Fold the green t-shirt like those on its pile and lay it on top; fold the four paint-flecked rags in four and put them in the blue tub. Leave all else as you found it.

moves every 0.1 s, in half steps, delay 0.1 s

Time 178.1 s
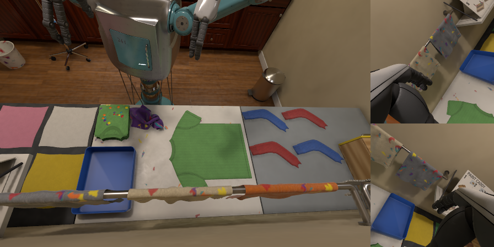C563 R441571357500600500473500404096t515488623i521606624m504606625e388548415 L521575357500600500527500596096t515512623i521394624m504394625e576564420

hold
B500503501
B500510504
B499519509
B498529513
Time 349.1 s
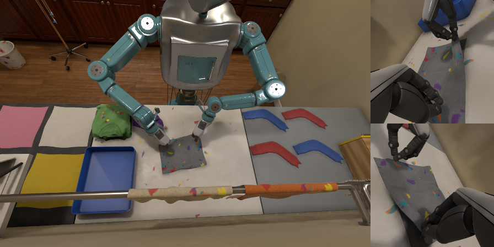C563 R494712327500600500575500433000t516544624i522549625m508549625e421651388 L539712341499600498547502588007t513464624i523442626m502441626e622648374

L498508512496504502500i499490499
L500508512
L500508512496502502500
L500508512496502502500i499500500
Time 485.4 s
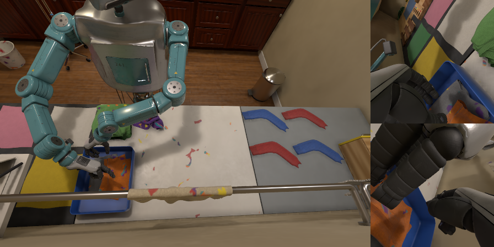C563 R426691278506588453600491497000t534580595i529612621m505539570e362648359 L425691307513595472598491518029t515475624i521431625m504432625e506635355

R502500500502500502500m500501495 L504500500
R510500506506502514500m500501496 L524496505504496504500
R522502515509502528500 L546490510506490508500
R529506519513504534500 L564488514508488512500
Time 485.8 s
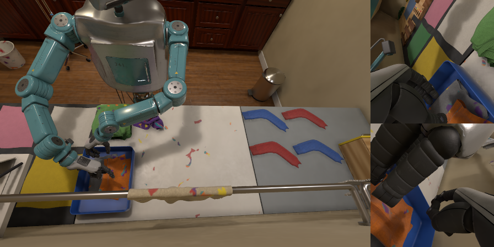C563 R427691279500589455600498496000t533578595i529610621m505540564e365645357 L428691307512596474598493520029t515475624i521431625m504432625e512635355

R525512519513506534500 L570488514510486512500
R519518517511506528500 L572488516510482510500
R516522513507504522500 L574486516510482508500
R512528506504502512500 L575484516510480506500e575488522
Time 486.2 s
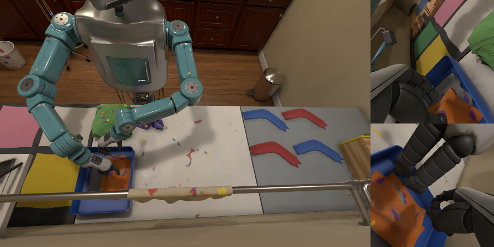C563 R431694283478590463598521493000t533578595i529610621m505540564e374641354 L442688311507598481595499530029t515475624i521431625m504432625e529636358

R510536502502500504500 L578486515510480504500
R506544502 L574486514510480504500
R504550500 L570486514510480504500
R502552500 L564488514508480502500
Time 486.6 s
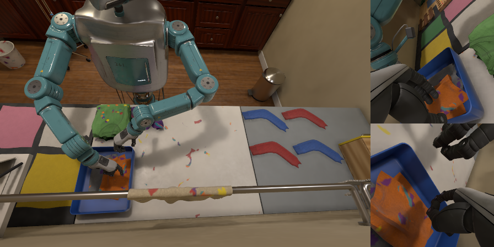C563 R433700283475590464597524493000t533578595i529610621m505540564e377643354 L456685314505599487591501542029t515475624i521431625m504432625e540634363

R502550500 L556490512506482502500
R500532500 L534494505504488502500
hold
hold
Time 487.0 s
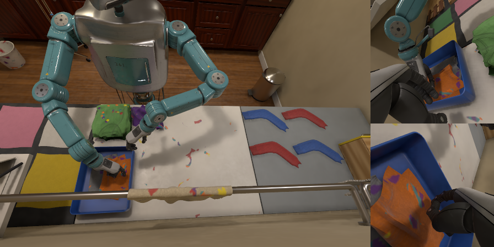C563 R433710283475590464597524494000t533578595i529610621m505540564e379648355 L468683316504600492585501553029t515475624i521431625m504432625e549633368

hold
hold
hold
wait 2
R502506494
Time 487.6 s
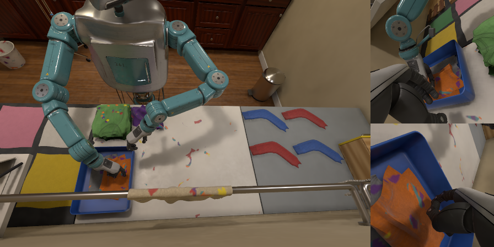C563 R433710283475590464597524494000t533578595i529610621m505540564e379648355 L467683316504600492585500553029t515475624i521431625m504432625e549633368

R504514488
R505518484
R502518486
R502514492
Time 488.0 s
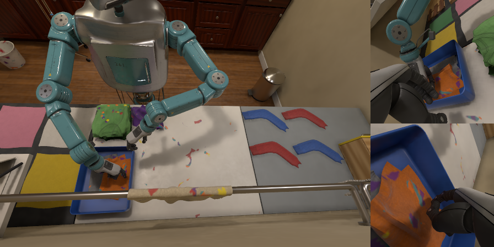C563 R434713281475590464597524494000t533578595i529610621m505540564e385649355 L467683316504600492585500553029t515475624i521431625m504432625e549633368

R502510496
R500508498
R500510500
R498506500
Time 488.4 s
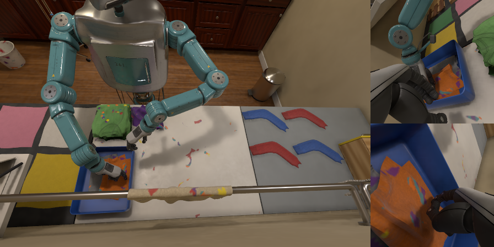C563 R434715280475590464597524494000t533578595i529610621m505540564e386650355 L467683316504600492585500553029t515475624i521431625m504432625e549633368

R494504498
R490502496 L500500500
R490502494
R490502494
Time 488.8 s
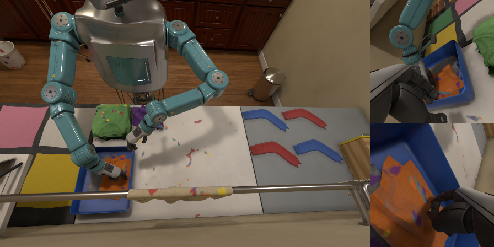C563 R433715280476590464597524494000t533578595i529611621m505540564e386650355 L467683316504600492585500553029t515475624i521431625m504432625e549633368

R492502496i500499501
R492502496
R490502496i500498501
R490502494
